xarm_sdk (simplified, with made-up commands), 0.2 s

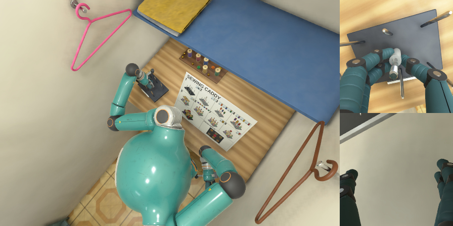R 267 -113 109, 17 -99 -1, 35 7 -93, 126, tips 0 -75 146, 12 74 147, -12 74 147. L -145 527 65, 17 14 -98, 51 -86 -4, 5, tips 0 13 146, 12 -11 146, -12 -7 144. Base. Camera 166 38 1073, -15 28 -95, 99 10 -13
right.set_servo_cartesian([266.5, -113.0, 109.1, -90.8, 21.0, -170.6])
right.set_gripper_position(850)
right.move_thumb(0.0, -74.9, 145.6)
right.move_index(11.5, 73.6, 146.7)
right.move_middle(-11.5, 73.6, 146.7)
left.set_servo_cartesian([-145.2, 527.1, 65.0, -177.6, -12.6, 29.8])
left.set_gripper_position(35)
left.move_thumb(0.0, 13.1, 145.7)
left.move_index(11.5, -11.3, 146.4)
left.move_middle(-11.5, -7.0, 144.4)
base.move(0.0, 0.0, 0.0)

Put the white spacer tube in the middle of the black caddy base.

right.set_servo_cartesian([266.5, -113.0, 109.0, -90.8, 21.0, -170.6])
left.set_servo_cartesian([-145.1, 527.2, 67.0, -177.7, -13.0, 29.9])
left.set_gripper_position(51)
left.move_thumb(0.0, 14.8, 145.7)
left.move_index(11.5, -12.8, 146.3)
left.move_middle(-11.5, -9.5, 144.4)
